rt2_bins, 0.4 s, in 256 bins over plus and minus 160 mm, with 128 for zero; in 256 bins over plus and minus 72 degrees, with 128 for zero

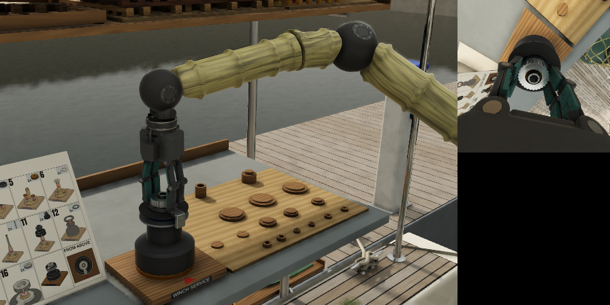R 805 168 198, 1 0 -100, -100 7 -1, 52. Camera 210 1055 684, 42 -84 -34, -89 -45 1

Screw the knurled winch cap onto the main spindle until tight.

0 127 129 128 128 128 45 157
